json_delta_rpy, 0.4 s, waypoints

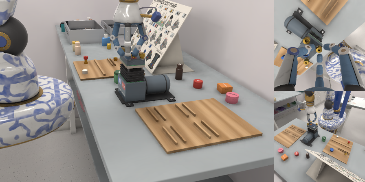R 395 -17 165, 1 -1 -100, -98 -21 0, 28, tips 0 -23 146, 20 10 146, -18 11 146. Base. Camera 167 -825 406, 28 87 -40, 96 -29 3

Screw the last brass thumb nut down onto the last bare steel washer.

{"arm": {"position": {"x": 0.4, "y": 1.8, "z": 15.4}, "rotation": {"roll": 0.0, "pitch": 0.0, "yaw": 0.8}, "thumb": {"thumb_x": 0.0, "thumb_y": 0.4, "thumb_z": 0.6}, "index": {"index_x": -0.4, "index_y": 0.2, "index_z": 0.4}, "middle": {"middle_x": -0.6, "middle_y": 0.0, "middle_z": 0.0}}, "base": {"forward": 0.0, "left": 0.1, "turn_left": 0.0}}
